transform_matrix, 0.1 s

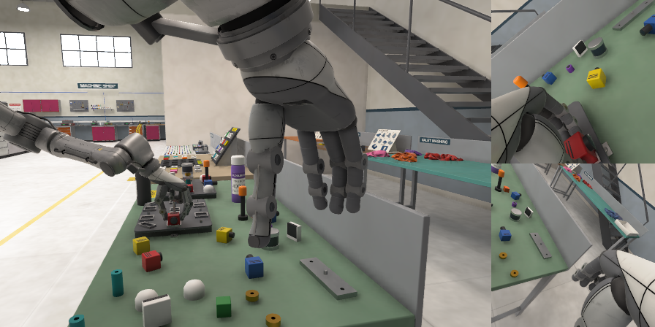R 589 -390 261, 0 0 -100, 94 34 0, 104, tips 9 -10 133, 25 112 135, 6 113 135, -11 113 131. L 638 290 57, 0 1 -100, -97 25 0, 29, tips 15 -26 134, 25 -71 135, 6 -71 135, -12 -47 60. Base. Camera 420 -620 349, 45 88 -15, 89 -45 -1
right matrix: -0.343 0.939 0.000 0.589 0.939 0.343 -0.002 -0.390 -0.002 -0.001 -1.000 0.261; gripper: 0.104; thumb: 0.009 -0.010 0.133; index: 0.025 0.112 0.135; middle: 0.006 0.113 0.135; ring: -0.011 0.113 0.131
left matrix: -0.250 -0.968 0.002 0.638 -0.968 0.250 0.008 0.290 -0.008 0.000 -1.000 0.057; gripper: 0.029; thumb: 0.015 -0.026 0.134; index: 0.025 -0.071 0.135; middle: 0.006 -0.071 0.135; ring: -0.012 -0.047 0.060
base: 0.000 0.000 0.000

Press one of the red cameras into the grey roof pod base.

right matrix: -0.343 0.939 0.001 0.588 0.939 0.343 -0.002 -0.390 -0.002 0.000 -1.000 0.261; middle: 0.007 0.113 0.135
left matrix: -0.250 -0.968 0.001 0.638 -0.968 0.250 0.010 0.290 -0.010 0.002 -1.000 0.057; gripper: 0.028; thumb: 0.015 -0.025 0.134; index: 0.024 -0.071 0.135; middle: 0.007 -0.071 0.135; ring: -0.011 -0.046 0.060
